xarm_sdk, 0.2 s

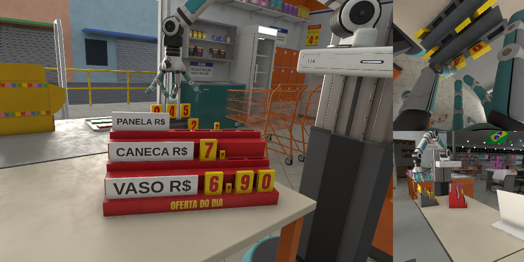R 511 -416 224, 0 1 -100, 1 -100 -1, 21, tips 0 -19 146, 113 -37 129, 11 15 146, -11 15 146, -111 -36 131. Base. Camera 924 474 338, -50 -82 -26, -86 51 6
arm.set_servo_cartesian([510.8, -415.6, 223.6, -179.6, 0.1, 0.8])
arm.set_gripper_position(115)
arm.move_thumb(0.0, -18.7, 146.0)
arm.move_index(113.0, -36.9, 129.0)
arm.move_middle(10.8, 15.5, 146.4)
arm.move_ring(-11.1, 15.0, 146.2)
arm.move_little(-110.7, -35.7, 131.3)
base.move(0.0, 0.0, 0.0)

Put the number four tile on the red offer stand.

arm.set_servo_cartesian([511.0, -415.3, 217.5, -179.7, 0.0, 1.0])
arm.set_gripper_position(117)
arm.move_thumb(0.0, -18.8, 146.0)
arm.move_index(113.0, -36.6, 129.0)
arm.move_middle(10.7, 15.6, 146.4)
arm.move_ring(-11.2, 15.0, 146.2)
arm.move_little(-114.0, -36.7, 127.9)
base.move(-0.1, -0.1, 0.0)
